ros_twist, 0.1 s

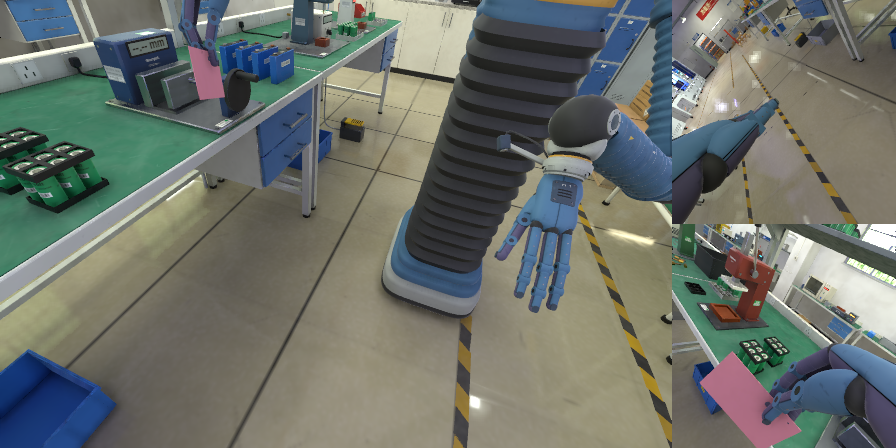R 665 -594 1029, 32 -3 -95, 42 -89 17, 0, tips 15 35 144, 23 48 142, 6 47 142, -10 46 138. L 679 18 800, 0 0 -100, -100 0 0, 31, tips 62 -120 83, 27 -161 111, 4 -172 117, -18 -162 112. Camera 1154 -184 1181, -72 -21 -67, -35 93 8

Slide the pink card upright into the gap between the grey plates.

right_twist: {linear: {x: -0.139, y: -0.181, z: -0.005}, angular: {x: -0.04, y: 0.19, z: -0.25}}
right_gripper: {position: 0.000}
right_thumb: {thumb_x: 0.000, thumb_y: 0.000, thumb_z: 0.000}
right_index: {index_x: 0.000, index_y: 0.000, index_z: 0.000}
right_middle: {middle_x: 0.000, middle_y: 0.000, middle_z: 0.000}
right_ring: {ring_x: 0.000, ring_y: 0.000, ring_z: 0.000}
left_twist: {linear: {x: 0.000, y: 0.000, z: 0.000}, angular: {x: 0.00, y: 0.00, z: 0.00}}
left_gripper: {position: 0.031}
left_thumb: {thumb_x: 0.000, thumb_y: 0.000, thumb_z: 0.000}
left_index: {index_x: 0.000, index_y: 0.000, index_z: 0.000}
left_middle: {middle_x: 0.000, middle_y: 0.000, middle_z: 0.000}
left_ring: {ring_x: 0.000, ring_y: 0.000, ring_z: 0.000}
